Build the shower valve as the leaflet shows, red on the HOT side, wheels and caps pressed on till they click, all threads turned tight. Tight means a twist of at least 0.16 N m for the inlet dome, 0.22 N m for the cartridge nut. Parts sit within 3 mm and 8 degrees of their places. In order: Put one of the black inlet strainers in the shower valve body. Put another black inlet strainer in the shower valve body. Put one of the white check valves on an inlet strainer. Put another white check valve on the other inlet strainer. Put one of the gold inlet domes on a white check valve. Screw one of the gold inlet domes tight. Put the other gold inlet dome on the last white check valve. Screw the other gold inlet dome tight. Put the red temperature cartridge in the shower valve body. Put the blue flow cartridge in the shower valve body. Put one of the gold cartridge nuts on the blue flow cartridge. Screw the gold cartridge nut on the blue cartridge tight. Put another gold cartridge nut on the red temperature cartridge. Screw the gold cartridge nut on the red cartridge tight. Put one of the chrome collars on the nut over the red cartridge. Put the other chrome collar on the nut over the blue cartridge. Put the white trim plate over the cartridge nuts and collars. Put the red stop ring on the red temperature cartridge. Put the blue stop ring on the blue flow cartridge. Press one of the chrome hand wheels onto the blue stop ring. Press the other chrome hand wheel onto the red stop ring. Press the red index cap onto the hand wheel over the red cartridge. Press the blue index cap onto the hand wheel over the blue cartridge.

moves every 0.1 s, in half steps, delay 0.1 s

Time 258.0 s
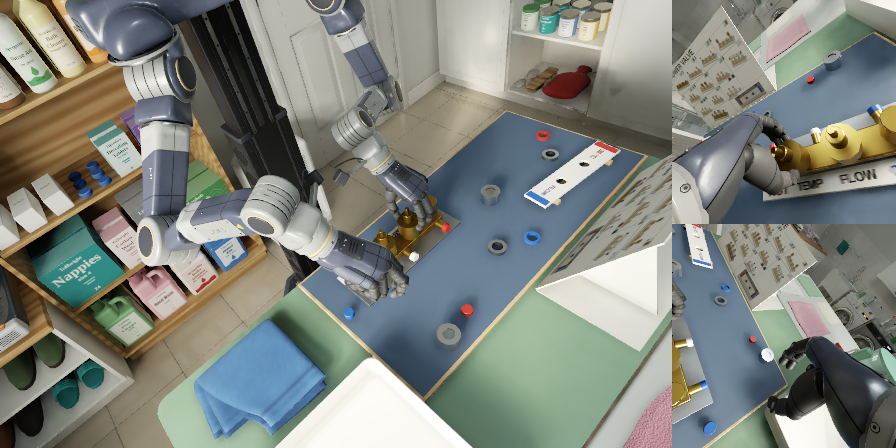C545 R485646353500600501597500476052t515513624i524580625m506580626r490540566l479539560e392626380 L504672412500600500421500561041t516482624i524425625m507426625r490457556l478458551e498647502

L498498501500580500500e533490543
L498500501498584501500
L498500504498590501500
L496502505501598502500
L496502505503602501500
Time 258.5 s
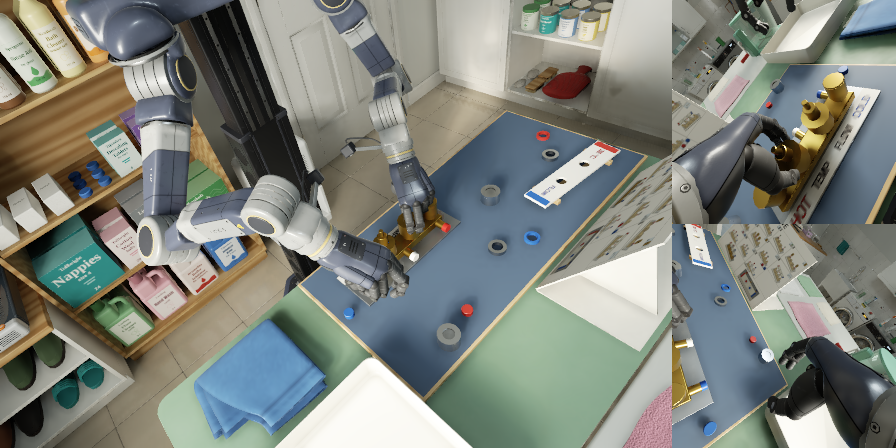C545 R485646353500600501597500476052t515513624i524580625m506580626r490540566l479539560e392626380 L504672412500600500486500599041t516482624i524425625m507426625r490457556l478458551e509643512

L497502507501602502500
L497502507501604502500
L498502508500606500500
L500500507500608500500
L500500507501608502500
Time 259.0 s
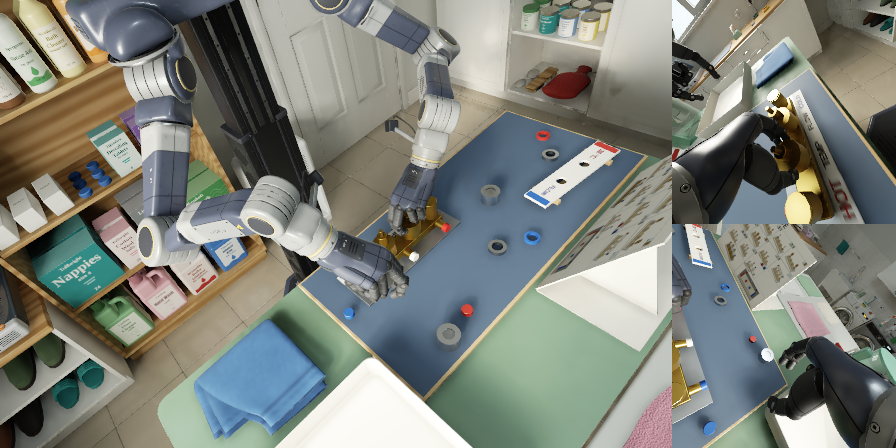C545 R485647353500600501597500476052t515513624i524580625m506580626r490540566l479539560e392626380 L504672411501600500574499567041t515481624i524424625m507425625r490457556l478458551e536625503

L500500507503608501500
L500500507502608499500
L500502507502610499500e494446386
L501500509502610499500e486442389
L503500508502608499500e471452399
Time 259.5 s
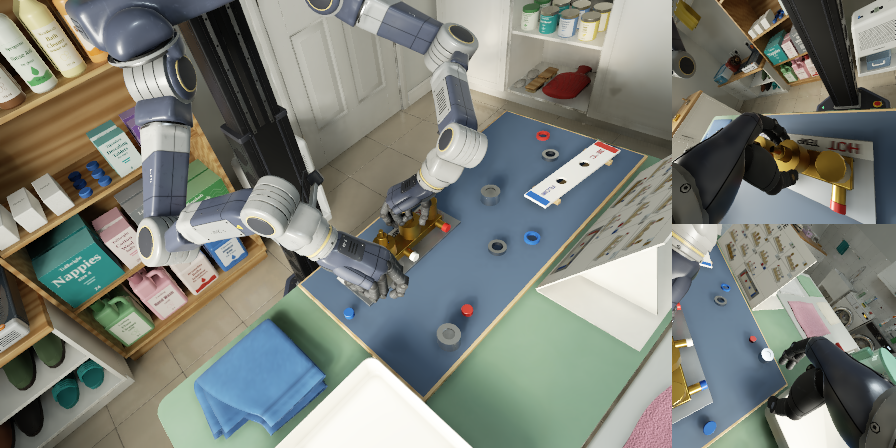C545 R485647353500600501597500476052t515513624i524580625m506580626r490540566l479539560e392626380 L503672411500600499596500473041t514481624i524425625m507425625r490457556l478458551e539612475

L503500508502608499500e460462411
L503500508501588497500e466472434
L503500508502546496500
hold
hold
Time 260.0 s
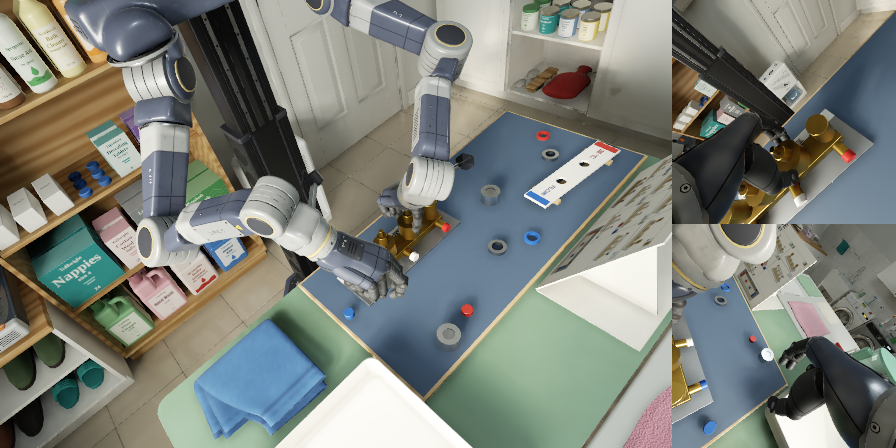C545 R484647353500600501597500476052t515513624i524580625m506580626r490540566l479539560e392626380 L503672411499600499547500412041t514482624i524425625m507425625r490457556l478458551e532603457

hold
Lt504478495i498512498m499511497
Lt500498500i500501500m500501500
Lt500501500i500499500m500499500
Lt500502500i500497500m501497500
L503494505t501502500i500496500m501496500
L501486504500492500500t501506500i500494500m500495500r500501502l500501501
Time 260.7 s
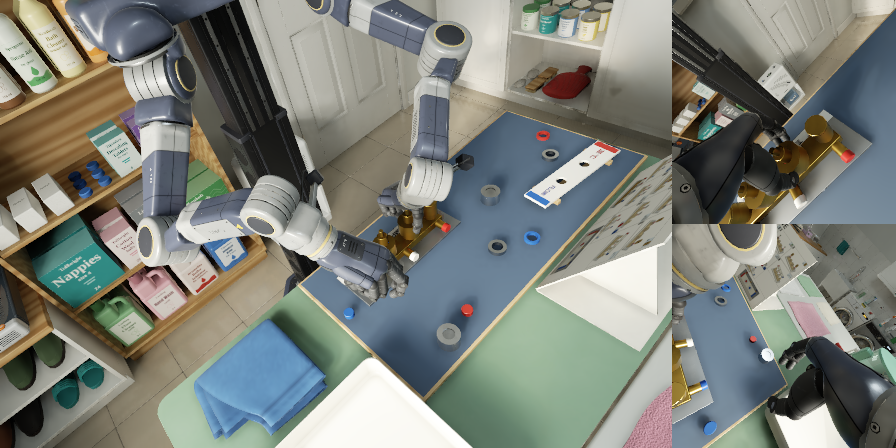C545 R485646353500600501597500476052t515513624i524580625m506580626r490540566l479539560e392626380 L503672412500600500547500412047t513485624i524423625m507423626r490457556l478458551e532603456

L499484503500454500500t502504500i500497500r500501504l500501504
L499486503500414500500t501501500i500500501m499499500l501502506e532522558
L501492504500396500500i500501500r500501506l500500504e536530579
L501496504500394500500t500498500i500501500l500500502e532536592
L499500503500394500500r500501505l500500502
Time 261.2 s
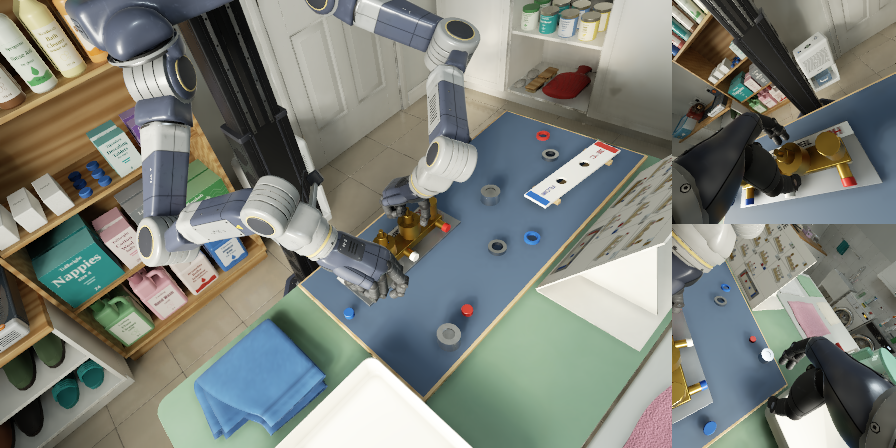C545 R485646353500600501597500476052t515513624i524580625m506580626r490540566l479539560e392626380 L504669412501600500586500448054t515489624i524419626m506419626r490459561l478460556e538607468

L499500503500392500500t500499500r500501503e512542605
L497498502500392500500r500500502
L497498502500394500500t500499500r500500501l501500501
L498500504500394500500e483538593
L499500503500394500500l500500501
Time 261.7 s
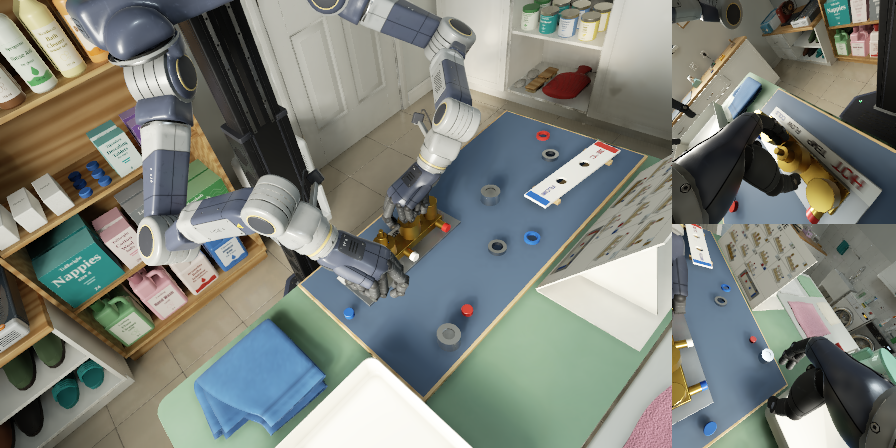C545 R485646353500600501597500476052t515513624i524580625m506580626r490540566l479539560e392626380 L504670412501600501589499545053t515487624i524420625m506419626r490460566l478460558e541619496

L497498502500396500500l500501501
L497498502500398500500
L497500499499398498500e418570525
L498500501499396498500
L498500501500394500500
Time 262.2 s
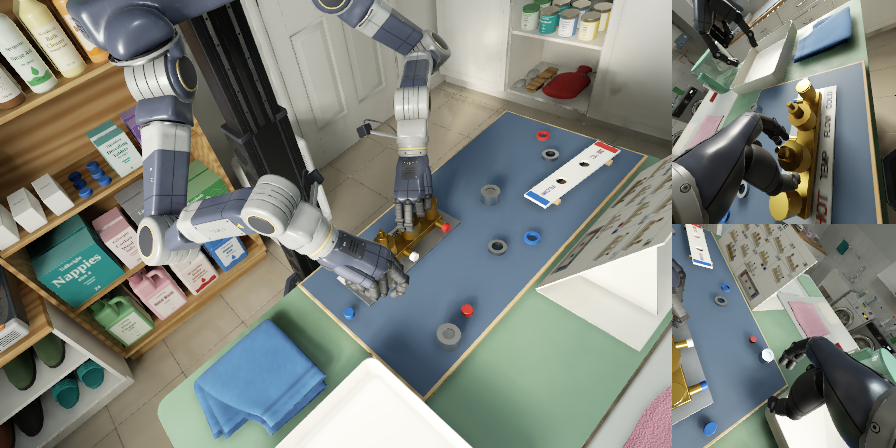C545 R485646353500600501597500476052t515513624i524580625m506580626r490540566l479539560e392626380 L504670412500600500512500599052t515487624i524420625m506419626r490460566l479461559e527632512

L500500500502394499500
L499502503503400498500e426536443
L500506507504408499500e475512433
L499510506503426498500
L498518504502460499500
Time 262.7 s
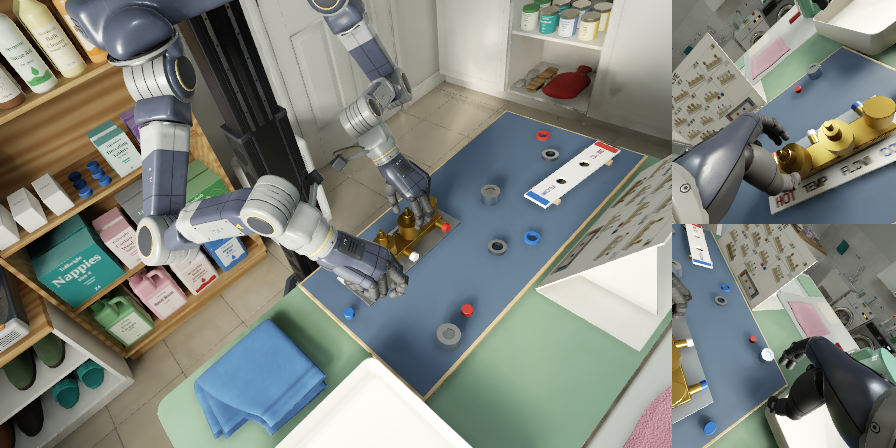C545 R484646353500600501597500476052t515513624i524580625m506580626r490540566l479539560e392626380 L504669412499600499426500567052t515487624i524420625m506419626r490460566l479461559e505645501

L499522506
L499514506
hold
hold
hold
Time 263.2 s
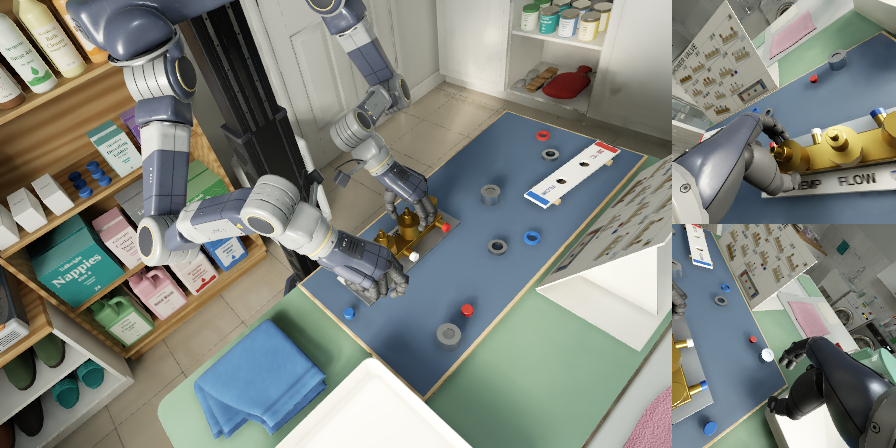C545 R485646353500600500597500476052t515513624i524580625m506580626r490540566l479539560e392626380 L503672412499600500415500553052t515487624i524420625m506419626r490460566l479461559e503646498

L501500502t500495500i500505500m500506500
hold
L499500503500502500500t500495500i500505500m500506500
Lt500501500i500501500m500506500
Lt500493499i500504499m500504498
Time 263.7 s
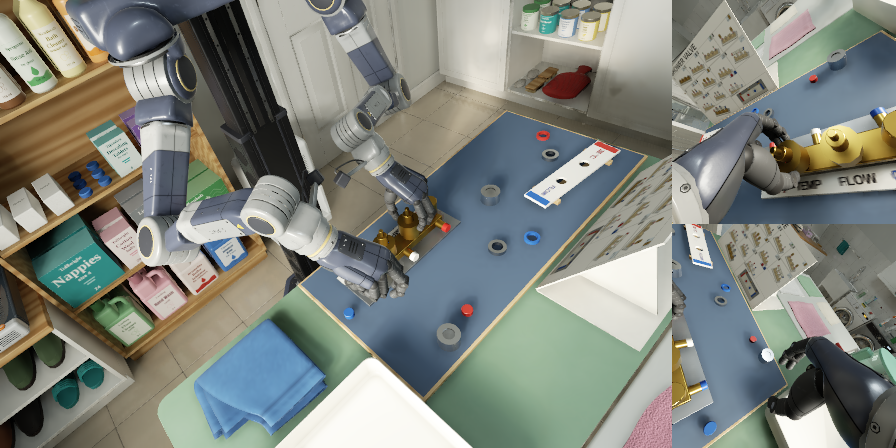C545 R485646353500600501597500476052t515513624i524580625m506580626r490540566l479539560e392626380 L504673412499600500416499554046t515485625i524423626m506424626r490460566l479461559e504646498

L499500503500502500500t501478496i499511498m500510497r500500497l500499498
L498498504500512500500t503464490i498517496m499516494l501500497
L498498504500526500500t503461488i498518496m499517494r500500497l501499497
R499498503 L499498503500548500500t503462487i498521495m500519493r500500497l501499498
L499498503499566498500r500500497l500500498
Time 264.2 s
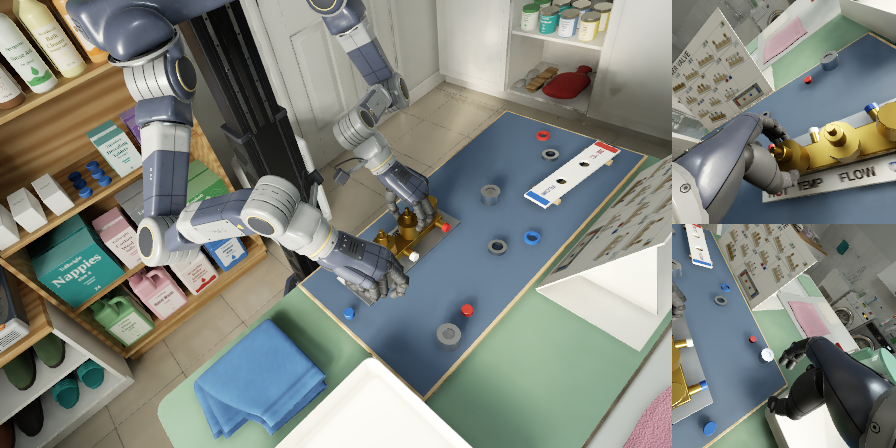C545 R485647353500600501597500476052t515513624i524580625m506580626r490540566l479539560e392626380 L504673412499600500422499562042t515482624i524424625m505426625r490460563l479461557e502646501

L499498503499578498500r500500497l500500498
L498498501500590500500r500500497l500500498
L499498503500596500500
L498500504499600503500r500499497l500499498
L496500505501600502500
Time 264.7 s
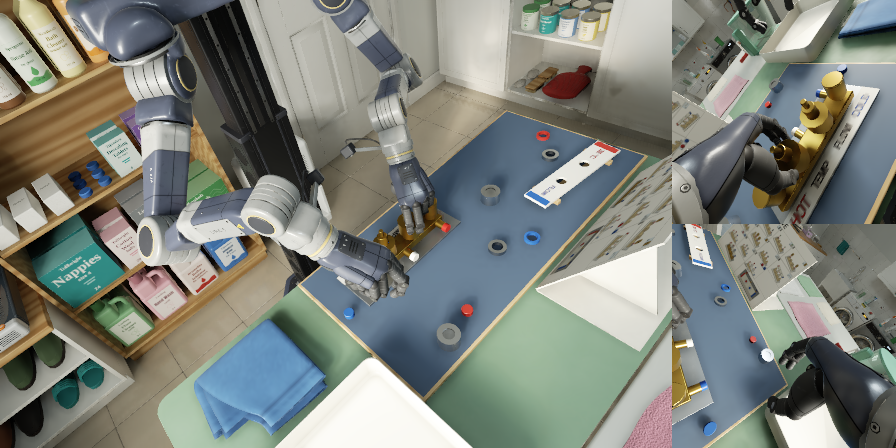C545 R485646353500600501597500476052t515513624i524580625m506580626r490540566l479539560e392626380 L504673412500600501486499599041t515481624i524424625m507426625r491460559l479460553e516640512

L497500507500602500500e594424471
L499500506500604500500t505464488m499521493r499499499l500499499
L499500506501604502500
L499500506501604502500
L499500506500606500500t506464488r500498499
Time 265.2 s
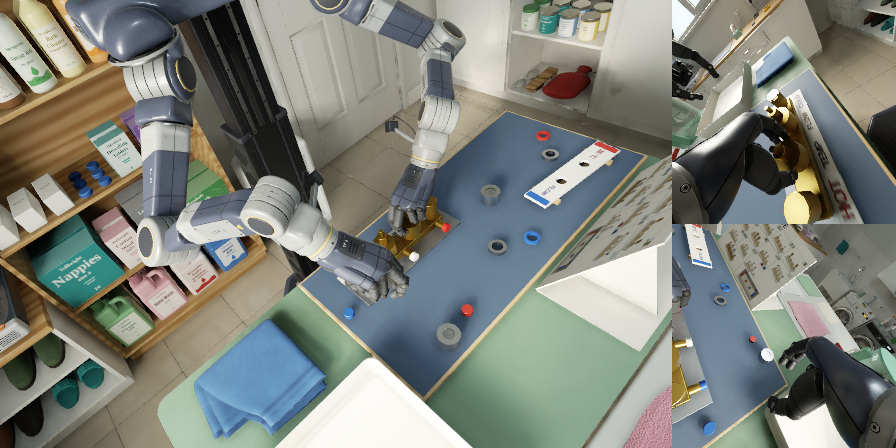C545 R485647353500600501597500476052t515513624i524580625m506580626r490540566l479539560e392626380 L504673412500600500573499568041t514481624i524424625m506425625r490458557l478458551e539621503

L499500506502606499500
L500500507502606499500
L500500507502606499500e489458390
L500500507502606499500e482448390
L501500509502606499500
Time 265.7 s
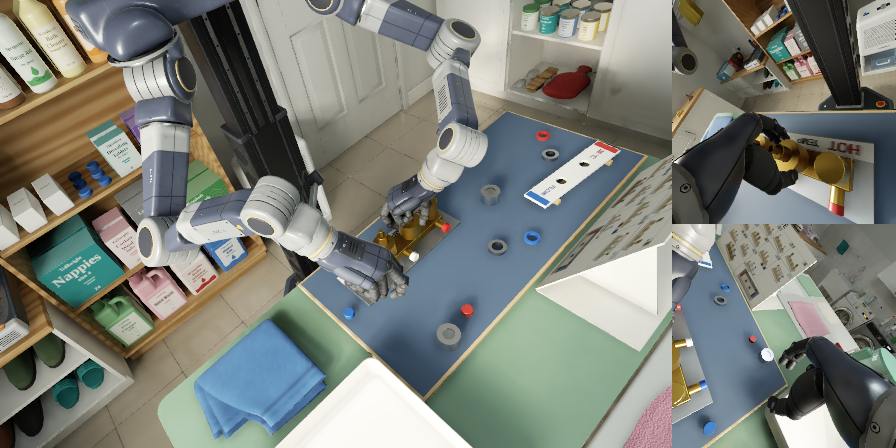C545 R485647353500600501597500476052t515513624i524580625m506580626r490540566l479539560e392626380 L503673411500600499597500477041t514481624i524424625m506425625r490457556l478458551e540611476

L503500508502606499500e461460408
L503498508502596496500e461468423
L503498508502558496500e475484459
Lt507462487m500519493e489494483
L504498507502504499500
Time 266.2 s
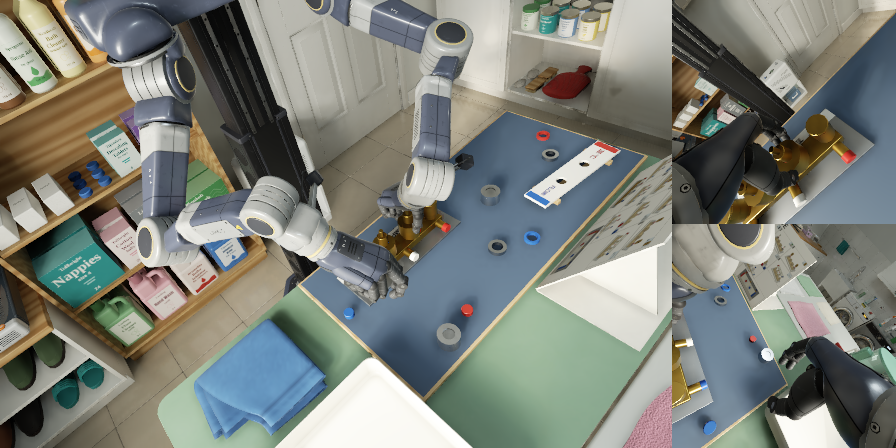C545 R484647353500600501597500476052t515513624i524580625m506580626r490540566l479539560e392626380 L503673411499600499548499412041t514482624i524425625m506426625r490457556l478458551e533602457

hold
hold
Lt504472493i498515497m500514496
Lt501492499i499504499m500504499
Lt500501500i500499500m500499500
L504498507501498497500t500502500i500498500m500498500
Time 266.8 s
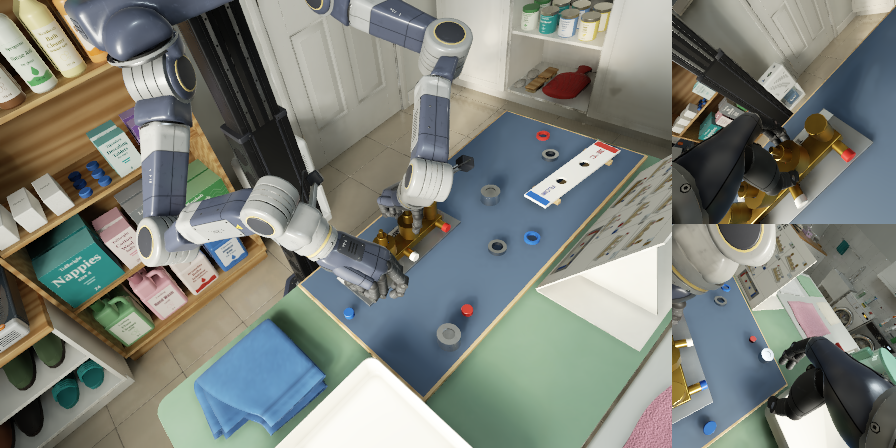C545 R485646353500600501597500476052t515513624i524580625m506580626r490540566l479539560e392626380 L503673412499600499546500411043t514483624i523424625m506426625r490457556l478458551e533602456

L503492505t501502500i500497500m500497500
L501484502502492499500t501504500i500495500m500496500
L499482503502454499500t501504500m500495500r500501502l500500503
L498486504500414500500t501502500i500499500r500502506l501502505e535522560
L499494503500398500500t501499500m501499500r500502504l500501503e539528580
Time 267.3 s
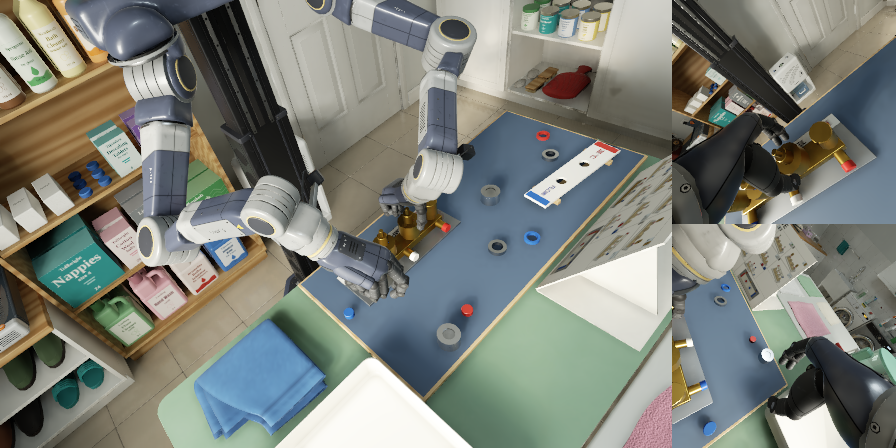C545 R485647353500600501597500476052t515513624i524580625m506580626r490540566l479539560e392626380 L504670412500600500567500426054t515489624i524419625m506419626r490457557l478458553e535602459

L501498504500394500500r500502506l501502504
L499498503500392500500r500501505l500501504e526536600
L499498503500394500500t500499500m500501500l501501503
L499498503500394500500l500500502e508534605
L497498502500394500500r500500501
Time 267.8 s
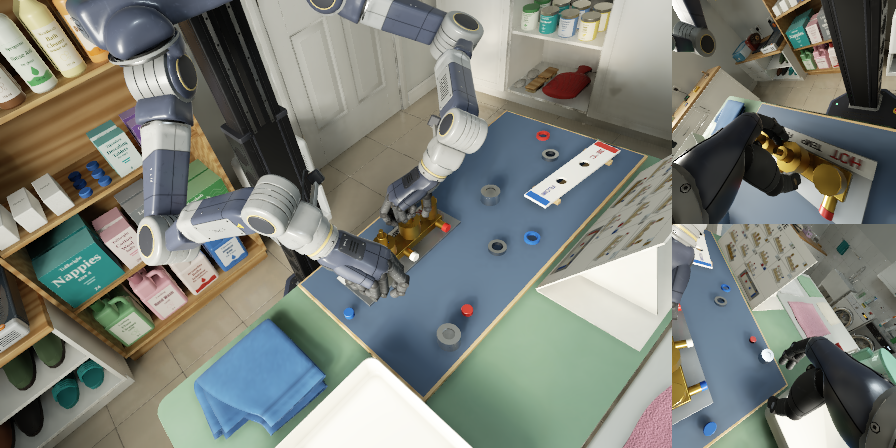C545 R485646353500600501597500476052t515513624i524580625m506580626r490540566l479539560e392626380 L504670412501600501599499517052t515487624i523420625m507419626r490460565l479461559e543611485

L498498501500398500500l500500501
L498500501500400500500
L497500502500404500500
L497498502500406500500
L497498502499406498500
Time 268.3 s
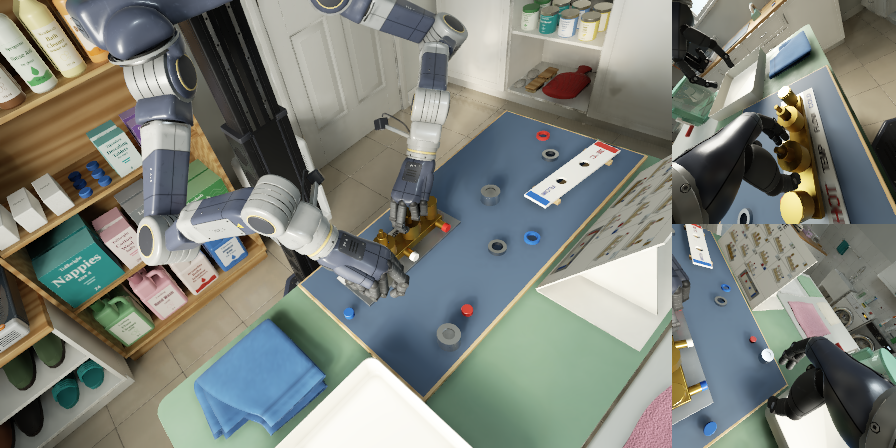C545 R485646353500600501597500476052t515513624i524580625m506580626r490540566l479539560e392626380 L504670412500600501544499590052t515487624i523420625m506420626r490460566l479461560e539620507

L498500501499402498500
L500500500500396500500
L500500500502394499500
L501500502502396499500e407558447
L501504504503402498500e441532433
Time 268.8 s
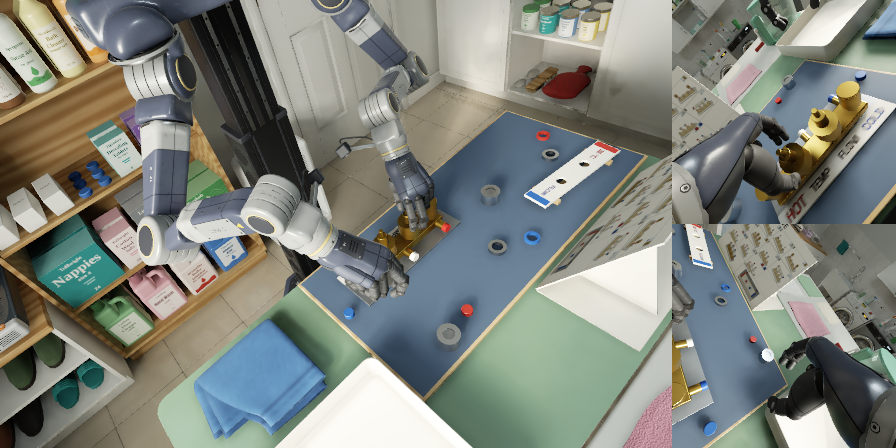C545 R485646353500600500597500476052t515513624i524580625m506580626r490540566l479539560e392626380 L503669412499600499452500588052t515487624i523420625m506420626r490460566l479461560e516640509

L499506506503414498500e474510428
L499516506502448499500
L499524506502482499500
L499518506
L499506503502500499500
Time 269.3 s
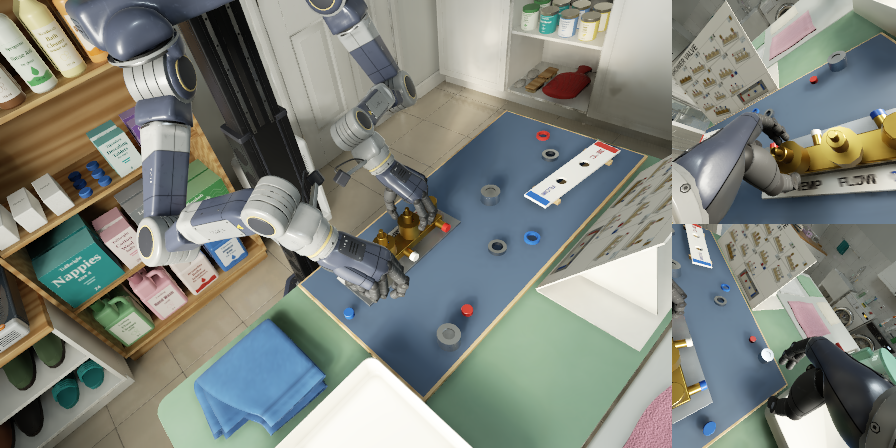C545 R485647353500600501597500476052t515513624i524580625m506580626r490540566l479539560e392626380 L504673412499600500415500553052t515487624i523420625m506420626r490460566l479461560e507644498

L499500503
hold
Lt500496500i500504500m500505500
Lt500495500i500505500
Lt500495500i500505500m500506500
Lt500501500i501500500m500506500
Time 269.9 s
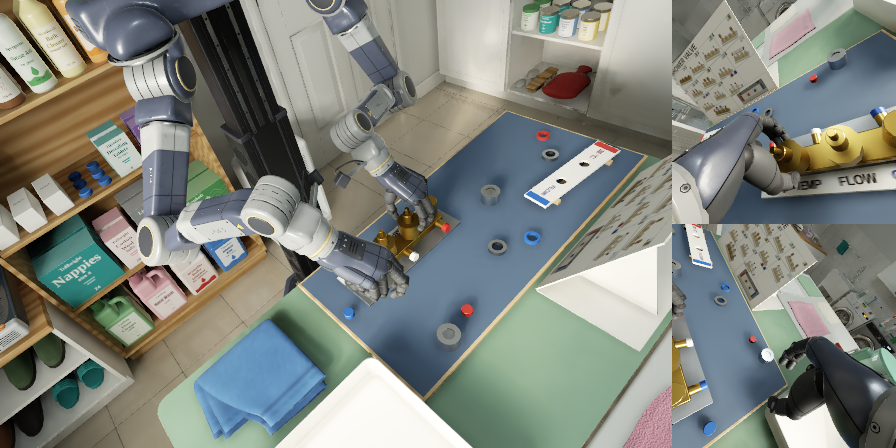C545 R485646353500600501597500476052t515513624i524580625m506580626r490540566l479539560e392626380 L504673412500600500415500553047t515485624i524423625m506423626r490460566l479461560e507645498

L499500503500502500500t500494499i500503500m500504499
Lt501478496i499510499m499510497r500500498l500500498
L498500501500504500500t503464490i498517496m499515494r500500497l501500497
L498498501500512500500t503462488i498519495m499518493
L499498503498524501500t504461487i498521495m500519493r500500497l501499497
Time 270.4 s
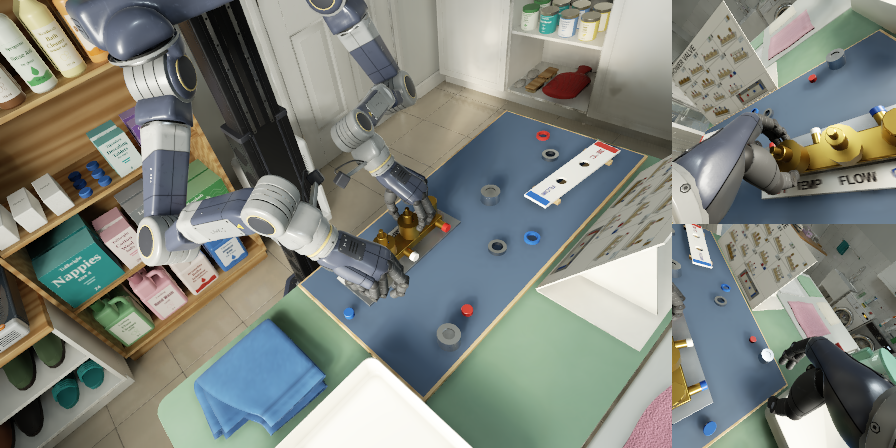C545 R485646353500600501597500476052t515513624i524580625m506580626r490540566l479539560e392626380 L504673412500600500416500555042t515482624i524424625m506426625r490460564l479461558e507645498

L499498503498550501500r500500497e519494543
L498498501500576500500l500500498
L498498501499590498500r500500497l500500498e581458549
L498498501500598500500
L498500504500600500500r500499497l500499498
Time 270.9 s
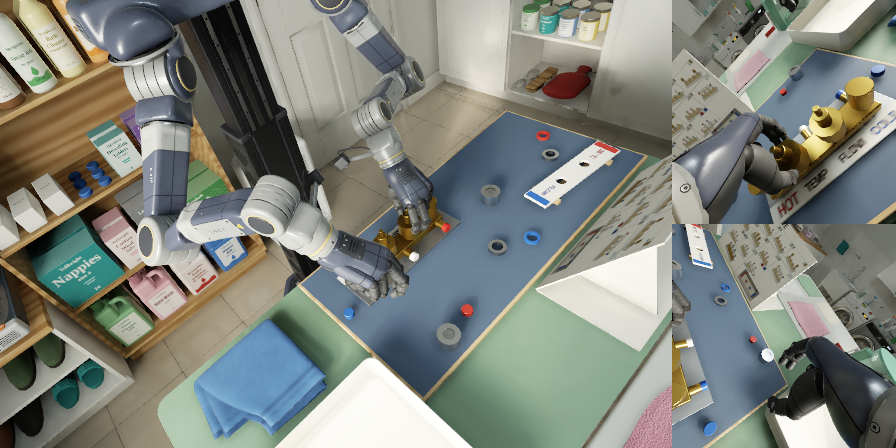C545 R485646353500600501597500476052t515513624i524580625m506580626r490540566l479539560e392626380 L504673412500600500457500590041t515482624i524424625m506426625r490460560l479460554e517640509

L496500505499596503500
L496500505501590502500
L496500505500588500500t504463488m500520493r500499499l500499498
L499500506500586500500
L499500506501588502500
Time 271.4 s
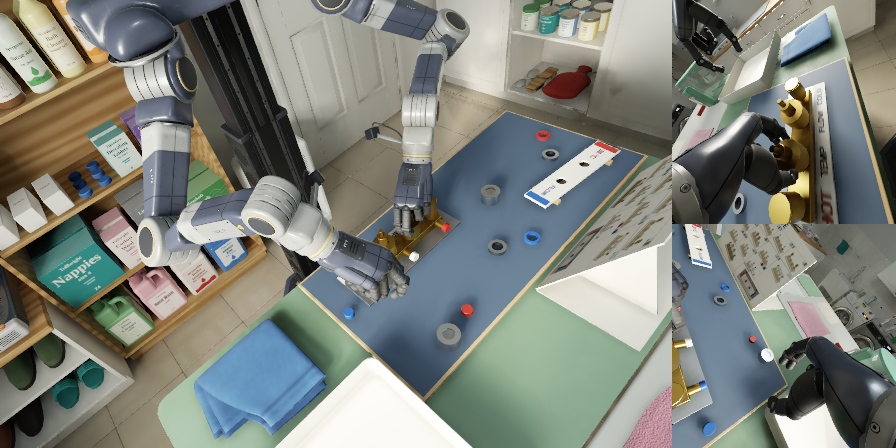C545 R485647353500600501597500476052t515513624i524580625m506580626r490540566l479539560e392626380 L504673412501600500543499590041t514481624i524424625m506425625r490459557l478459552e542617507

L499500506501590502500r499499499
L497500507501596502500
L497500507500602500500
L498500508502606499500e488478395
L500500507502606499500
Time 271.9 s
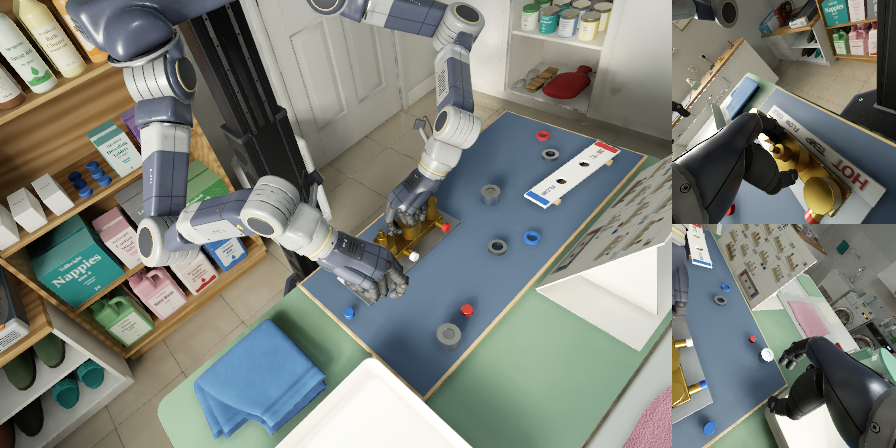C545 R485647353500600501597500476052t515513624i524580625m506580626r490540566l479539560e392627380 L504673411500600499597500526041t514481624i524424626m506425625r490458556l478458551e545610489

L500500507502606499500e470470390
L501500509502606499500
L501500509503606498500e455470403
L503500508503606498500e452470414
L503500508503580498500t508463487r500499500
